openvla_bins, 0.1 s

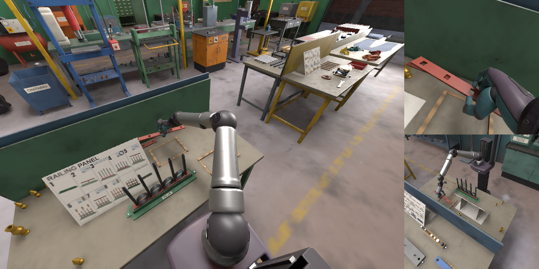R -281 -2 998, -36 78 52, -59 -62 52, 11, tips 19 27 107, 17 66 108, 5 40 64, -10 43 56, -22 42 51. Base. Head -31 45. Camera 855, 0 -71 -71

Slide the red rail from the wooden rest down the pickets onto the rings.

130 119 111 128 125 131 0 128 128 128 128 128 128 128 128 128 128 128 128 128 128 128 128 128 128 128 128
